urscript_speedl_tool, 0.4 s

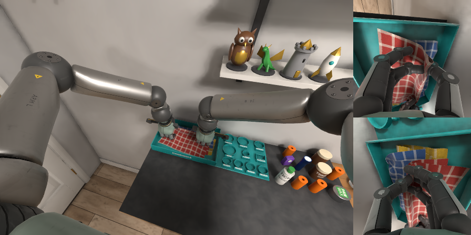R 138 598 471, 11 92 36, -29 38 -88, 0, tips 0 -8 143, 23 -6 143, 0 7 148, -23 -7 143. L -32 600 518, 12 92 37, 28 -39 88, 0, tips 0 29 146, 23 -8 147, 0 16 122, -23 -8 147. Base. Camera 650, 0 69 72, 100 0 0

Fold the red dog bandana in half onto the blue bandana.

speedl(in_tool([0.000, 0.000, 0.000, 0.00, 0.00, 0.00]), a=5) # right
rq_move(254) # right
set_thumb([0.000, 0.000, 0.000]) # right
set_index([0.000, 0.000, 0.000]) # right
set_middle([0.000, 0.000, 0.000]) # right
set_ring([0.000, 0.000, 0.000]) # right
speedl(in_tool([0.000, 0.000, 0.000, 0.00, 0.00, 0.00]), a=5) # left
rq_move(239) # left
set_thumb([0.000, 0.018, -0.004]) # left
set_index([0.000, 0.000, 0.000]) # left
set_middle([0.000, 0.003, -0.020]) # left
set_ring([0.000, 0.000, 0.000]) # left
set_base([0.000, 0.000, 0.000])
